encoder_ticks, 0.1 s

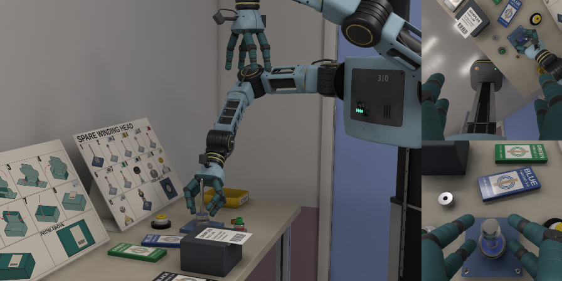R joints 92 63 -124 104 -101 16 -86, 534 -214 65, 49 45 -74, 67 -74 0, 39, tips 19 -29 131, 19 27 131, -19 28 131, -19 -29 131. L joints 129 -17 -103 31 -49 110 -40, 470 -72 458, 0 0 -100, 0 -100 0, 112, tips 19 66 131, 19 -66 131, -19 -66 131, -19 66 131. Torso joints 775. Base. Camera 1129 1090 498, -43 -89 -17, -90 43 -1
3097,2760,632,3236,895,2235,1073,39,19,-29,131,19,27,131,-19,28,131,-19,-29,131,3519,1860,872,2401,1488,3296,1596,112,19,66,131,19,-66,131,-19,-66,131,-19,66,131,775,0,0,2048

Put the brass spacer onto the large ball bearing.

3121,2855,642,3320,889,2278,1045,43,19,-29,131,19,29,131,-19,30,131,-19,-30,131,3520,1861,873,2404,1488,3296,1598,112,19,66,131,19,-66,131,-19,-66,131,-19,66,131,776,0,0,2048
